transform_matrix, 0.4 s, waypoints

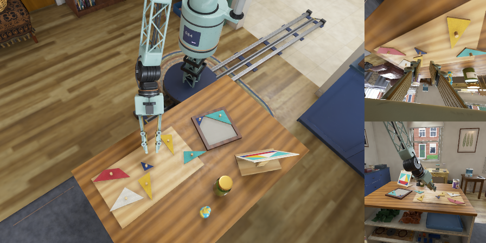R 949 258 114, 55 42 -72, -60 80 0, 32. Base. Camera 1285 527 1099, -46 -20 -86, -52 85 9
matrix: -0.574 -0.602 0.555 0.949 -0.431 0.798 0.420 0.258 -0.696 0.002 -0.718 0.114; gripper: 0.032
base: 0.000 0.000 0.000

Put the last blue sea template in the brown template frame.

matrix: -0.554 -0.619 0.556 0.994 -0.443 0.785 0.433 0.252 -0.705 -0.007 -0.709 0.089
